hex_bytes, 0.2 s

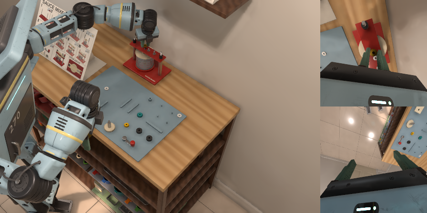R -186 1052 737, 0 100 1, 15 -1 99, 110. L -16 1281 1476, -9 97 24, 94 0 35, 21. Base. Camera 1450, 4 77 63, 100 -5 0

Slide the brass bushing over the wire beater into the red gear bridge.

8008008008008008000007DD80C864800800800E50800800800
